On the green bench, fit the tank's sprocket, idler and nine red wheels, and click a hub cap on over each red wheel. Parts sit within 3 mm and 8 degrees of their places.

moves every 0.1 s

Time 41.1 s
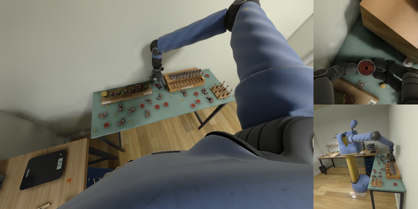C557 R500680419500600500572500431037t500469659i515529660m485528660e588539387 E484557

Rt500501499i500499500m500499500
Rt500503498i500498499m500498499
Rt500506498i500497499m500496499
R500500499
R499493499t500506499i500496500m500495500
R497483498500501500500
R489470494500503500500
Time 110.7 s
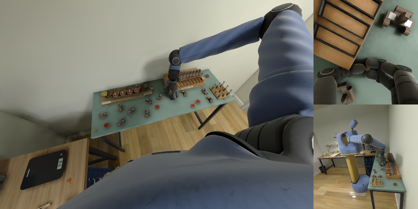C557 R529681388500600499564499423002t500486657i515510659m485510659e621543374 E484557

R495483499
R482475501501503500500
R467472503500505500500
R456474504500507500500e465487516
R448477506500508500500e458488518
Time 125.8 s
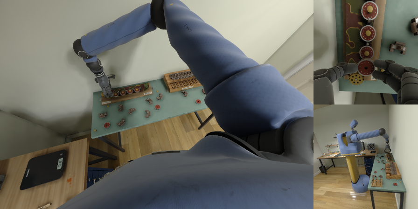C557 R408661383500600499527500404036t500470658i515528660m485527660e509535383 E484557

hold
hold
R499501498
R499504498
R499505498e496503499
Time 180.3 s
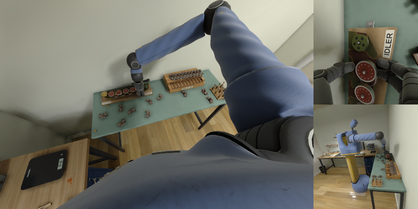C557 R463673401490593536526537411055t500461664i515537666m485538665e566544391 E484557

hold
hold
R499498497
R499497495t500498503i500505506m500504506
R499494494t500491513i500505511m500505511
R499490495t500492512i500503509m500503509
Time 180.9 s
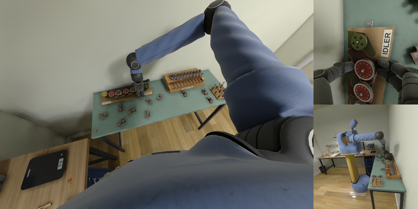C557 R462672399490593536526537411063t500457669i515542672m485542672e565544391 E484557

R497487495500499501500t500495507i500504506m500501505
R494487494501498503500m500504503
R490488493501496505500
R486489493502495506500m500502501
R483492492502494507500
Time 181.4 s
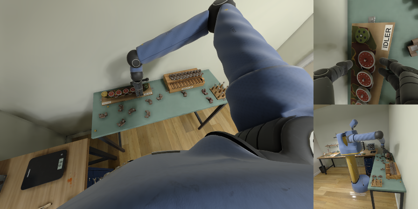C557 R458666397482591537528541413072t500452677i515546678m485547678e569542391 E484557

R481495492502493508500e513507500
R482497494503494508500
R484498495503494507500
R488499496502495506500
R492500498501497504500
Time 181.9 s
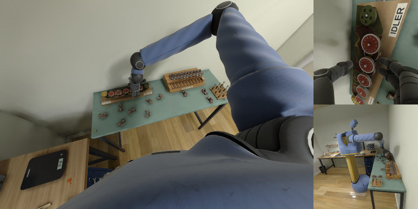C557 R449664394467586538531548418072t500452677i515546678m485547678e574545390 E484557

R495500499501499502500
hold
hold
hold
R499501501
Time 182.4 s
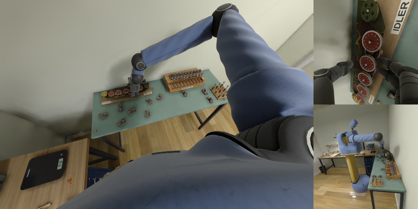C557 R448664394465586539531549419072t500452677i515546678m485547678e575546390 E484557

R498503503
R498504503
R500503502
R501501500
R501500499
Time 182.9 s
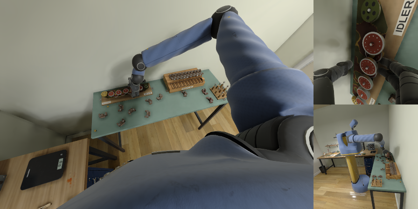C557 R448666396465586539531549419072t500452677i515546678m485547678e575548390 E484557

R501500498
R501500497
hold
hold
hold
R499496499
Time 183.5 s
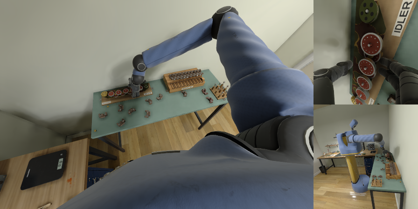C557 R449667396465586539531549419072t500452677i515546678m485547678e575549390 E484557

R498495499
R499496500
R500499500
R501500500
R501501499
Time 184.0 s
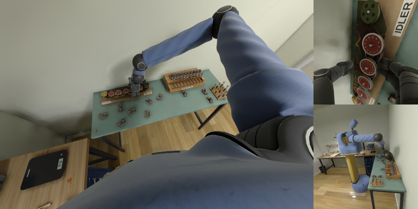C557 R449666396465586539531549419072t500452677i515546678m485547678e576548390 E484557

R501501498
R500500497
R500499497
hold
hold
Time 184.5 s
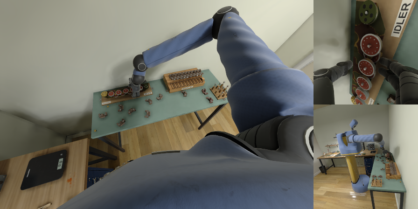C557 R449667396465586539531549419072t500452677i515546678m485547678e576549390 E484557

hold
R502497497500499502500
R505496495500499505500t500504494i500496494m500496494
R511496497500499508500t500502500i500498500m500498500
R516497501500498511500t500503500i500498500m500498500
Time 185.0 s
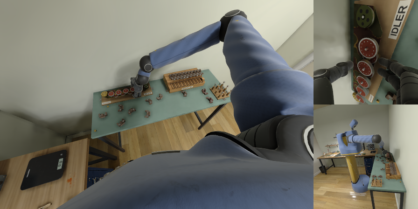C557 R452666395458582538528552419067t500455675i515544676m485544676e585551388 E484557

R519499503500497513500t500501498i500501500m500501500
R519501504500498514500t500503498i500497498m500497498e563523477
R513502503500498513500t500502498
R508503504500498511500t500500496i500499495m500498495
R504503503500498508500t500500499i500501500m500501500
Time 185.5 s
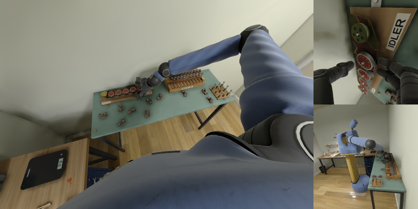C557 R458666397442573536520556420061t500458672i515541673m485541673e611561378 E484557

R502502502501499505500t500499497i500500497m500500497
R500501501t500501500i500499500m500499500
R499500500500500501500t500500499i500501500m500501500
Ri500500499m500501499
hold
hold
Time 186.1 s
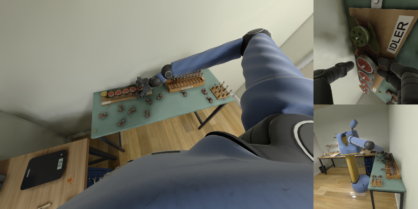C557 R459667398438570536518557420062t500457670i515541671m485542671e615564376 E484557

hold
R497499499
R495499499
R495500499
R495500499
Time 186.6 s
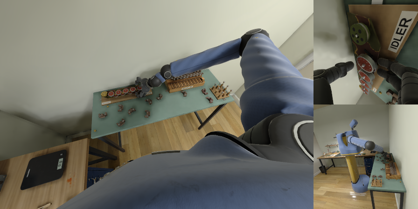C557 R458668398438570536518557420062t500457670i515541671m485542671e614564377 E484557

R496499499
R496499498i500501500
R496498498
R496498498
hold
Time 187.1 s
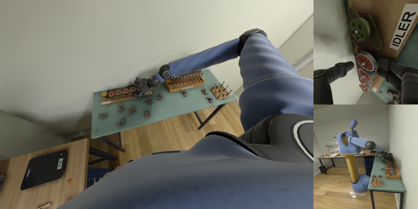C557 R456667398438570536518557420062t500457670i515541671m485542671e612565378 E484557

R498499499
hold
hold
hold
hold
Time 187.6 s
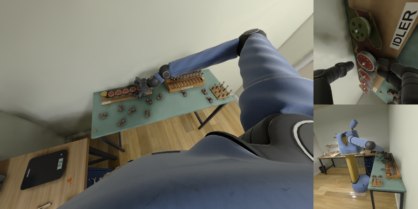C557 R456667398438570536518557420062t500457670i515541671m485542671e612565378 E484557

R501498497
R502498495
R501496493
R498495491
R493493491
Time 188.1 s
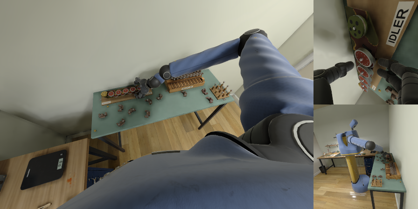C557 R456666395438570536518557420062t500457670i515541671m485542671e612565377 E484557

R488493492
R483494495e487498507
R482495497e484496508
R486497500
R490497501
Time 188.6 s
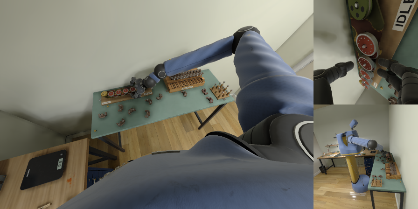C557 R448664394438570536518557420062t500457670i515541671m485542671e605563381 E484557

R495498501
hold
hold
R500500501
R500501503
R501501503
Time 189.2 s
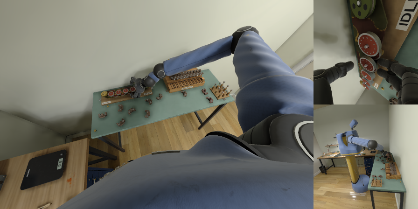C557 R448664395438570536518557420062t500457670i515541671m485542671e604563381 E484557

R501501502
R501501500
R500501499
hold
hold
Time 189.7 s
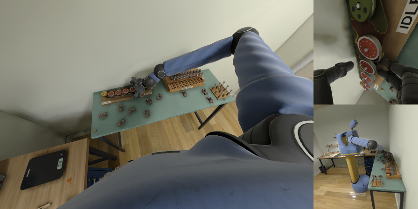C557 R448665396438570536518557420062t500457670i515542671m485542671e605564381 E484557

hold
R499499499
R499500499
R499501499
R499501498
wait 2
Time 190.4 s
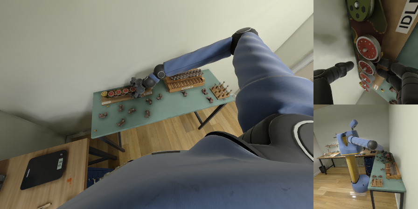C557 R448666396438570536518557420062t500457670i515542671m485542671e604565381 E484557

hold
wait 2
R499499499
R499500499
R498500498
R498500498
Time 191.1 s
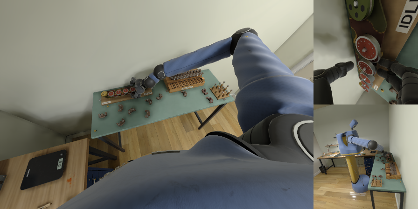C557 R448667395438570536518557420062t500457670i515542671m485542671e604565381 E484557

R498500498
R498500498
R498500498
R498500499
R498500499
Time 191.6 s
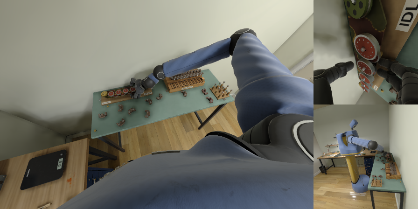C557 R447667395438570536518557420062t500457670i515541671m485542671e603566381 E484557

hold
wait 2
R500498497
R501495495
R501490493
R502484491
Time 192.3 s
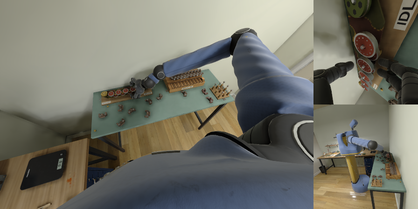C557 R448666394438570536518557420062t500457670i515541671m485542671e604565381 E484557

R503472490e507481500
R507462491t500502497i500496494m500496494e511472499
R518462491497501498500t500510490i500488489m500488489
R530470491494503496500t500511490i500489491m500488491
R541479491492505495500t500508493i500490495m500490495
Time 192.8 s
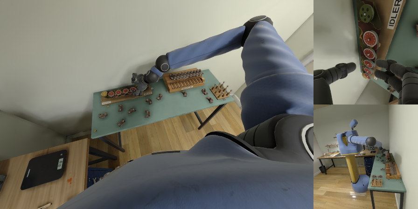C557 R456650389440572535517554417043t500466661i515531661m485532661e611552379 E484557

R549487491490506494500i500490499m500491499e532473486
R554492492489507493500t500502499i500489499
R554494494489507493500t500503500i500495500m500495500
R555496495490508493500t500506500i500496500m500495499e536485478
R555497496490509493500e533485478
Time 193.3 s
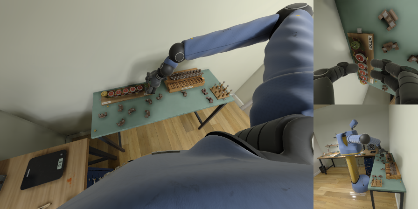C557 R484646385452583527511536407026t500472659i515520660m485522660e629541369 E484557

R554498498490509493500t500504500m500497500e532488477
R554499500490509493500t500504500e533492475
R555498502491509493500t500504500e535493473
R555499502492509494500t500500499i500499500m500499500e531495473
R556498503492510494500t500501499i500498499m500498499
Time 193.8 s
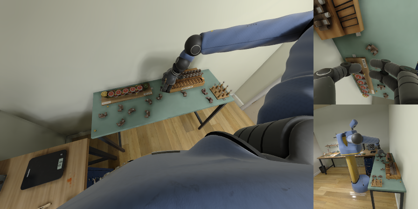C557 R514646386465591520498520402018t500478658i515518660m485519660e646536355 E484557

R556499503492510494500t500501500i500499500m500499500
R554498505493510494500t500502500i500499500m500499500
R554499506493510494500t500502501i500501501m500501501e525499473
R555499507493511494500m500501500e524499473
R555499508494511494500i500501500e522502474
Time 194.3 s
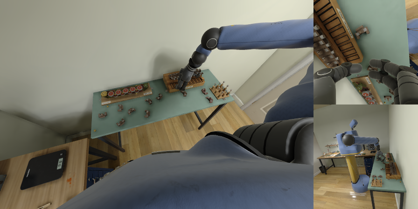C557 R543645389476596513481508402016t500480659i515518660m485518660e661536340 E484557

R555499508495510494500e520504475
R555500509495510494500e519504476
R554500510495510494500e516505479
R554499511496510494500e513505481
R555500511496509495500e513505480
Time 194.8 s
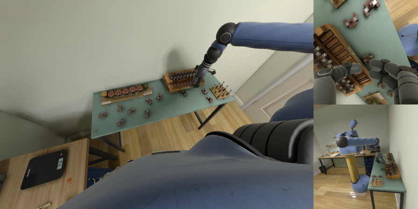C557 R573646394486599507464502407016t500480659i515518660m485519660e671538327 E484557

R554501512496509495500
R554501513497509495500
R552502513497509495500
R553504513497509495500
R553506514498509495500e503501493
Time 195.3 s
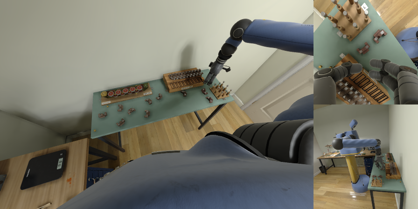C557 R602648401494600502449499414016t500480659i515518660m485519660e676541319 E484557

R550509514498508495500
R545511512499507496500
R535514509499505496500
R523514506500503497500
R511511503
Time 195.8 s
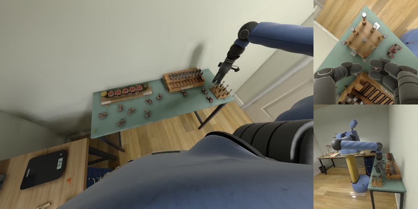C557 R622654407499600499440499420016t500480659i515518660m485519660e676542317 E484557

R505507500
R501502500
hold
R499499499
R499499498500501500500
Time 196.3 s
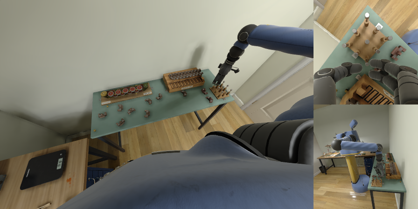C557 R625657408500600500440500420016t500480659i515518660m485519660e676543317 E484557

hold
hold
R500503499
R500509500
R499513500
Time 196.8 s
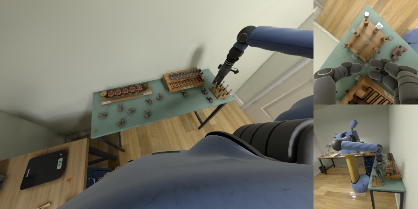C557 R625659408500600500439500421016t500480659i515518660m485519660e676543318 E484557

R499513499
R499510498
R500507498
R500503499
R499500499
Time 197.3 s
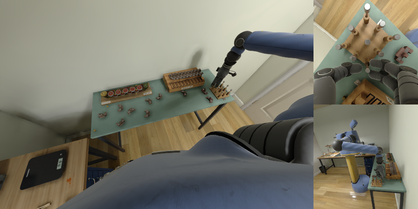C557 R625665408500600500439500421016t500480659i515518660m485519660e675544319 E484557

hold
Rt500504500i500496500m500496500
Rt500505500i500495500m500495500
Rt500505500i500495500m500495500
Rt500504500i500495500m500495500
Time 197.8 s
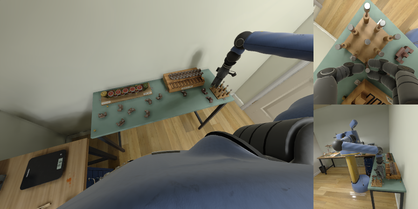C557 R625665408500600500439500421006t500485659i515514660m485514660e675544319 E484557

Rt500503500i500495500m500495500
Rt500504500i500495500m500495500
Rt500504500i500495500m500495500
Rt500500499i500499500m500499500
Rt500500498i500500499m500500499
Rm500500499
Rt500502499i500499499m500498499
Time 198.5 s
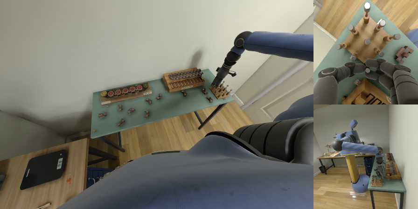C557 R625665408500600500439500421000t500488658i515508659m485508660e675544319 E484557

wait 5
R499496499
R499494499
R499491498
R500489498
R500488498
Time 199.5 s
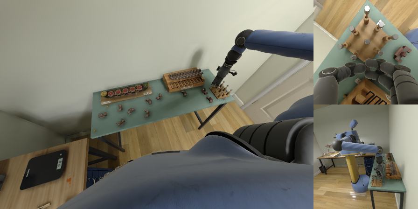C557 R625663408500600500439500421000t500488658i515508659m485508660e676544318 E484557

R499488499
R499490499t500501500
R499492499
R499494499
Ri500499500
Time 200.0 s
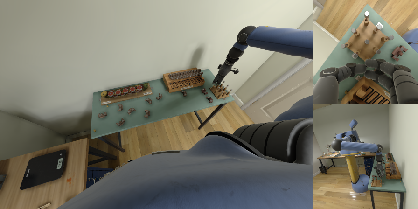C557 R625658408500600500439500421000t500490658i515507659m485507659e676543317 E484557

hold
hold
R499494500500497500500t500498502i500503502m500502502
R499490501500494500500t500485511i500516511m500516511
R499488505500490500500t500469517i500528515m500530516e497494505
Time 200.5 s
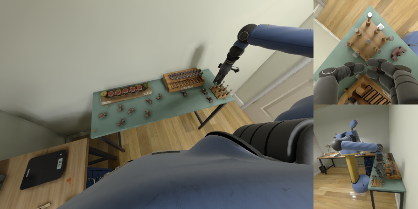C557 R625656408500600500444500417013t500481665i515516666m485516667e676543318 E484557

R499489508500487500500t500467514i500531513m500534514
R498490512500484500500m500524508
R499493513500483500500t500490502i500514504
R499494515501482500500
R498496515501482500500t500499500
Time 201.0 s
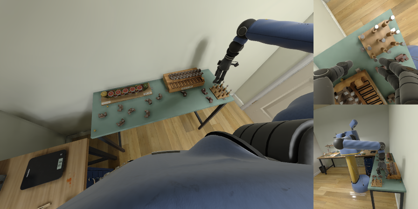C557 R624653416500600500472500404071t500453676i515545678m485546678e673541322 E484557

R498497515501482499500
R497498516500482499500
R497499517500482500500i500501500
R497500517501483500500e491495513
R497500517501483500500e490494514
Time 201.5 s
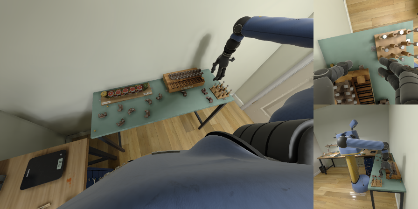C557 R623653425500600500505500400072t500452677i515546678m485546678e668538330 E484557

R498499516501482500500e489496515
R496500517501482500500
R496502518501482500500
R496502518501482500500
R496502518502483500500
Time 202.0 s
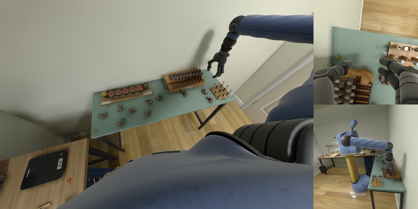C557 R622655434499600501535501406072t500452677i515546678m485546678e663536338 E484557

R496502519502482499500
R495503519502482499500
R494505519502483500500
R495507518502483500500e484500518
R495508519502482500500e482498519
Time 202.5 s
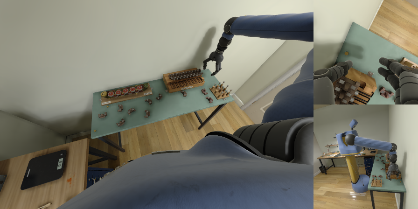C557 R620660447499600503567503426072t500452677i515546678m485546678e655536346 E484557

R495509518502482499500e483503518
R495513515502483499500e485509516
R496516513502485500500e488512513
R497517509501488500500e491516510
R498515505501491499500e493516508
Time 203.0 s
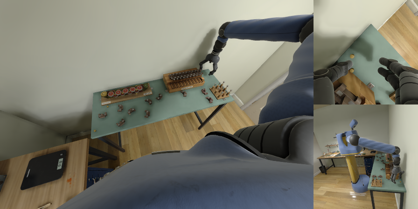C557 R618668454498600504584504446072t500452677i515546678m485546678e649539353 E484557

R498510501501495499500e494509506
R499505499501498500500
R499502498
hold
R500498499500500500500
